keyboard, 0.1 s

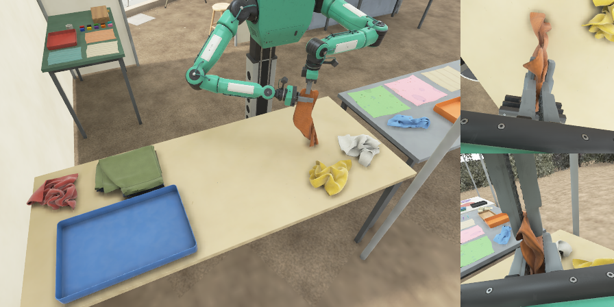R 376 793 1138, 98 6 -21, -21 0 -98, 16. L 356 751 1145, 0 100 0, -21 0 -98, 6. Base. Camera 1870, -1 72 70, 100 2 0

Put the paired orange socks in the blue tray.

R> x16 L> x3
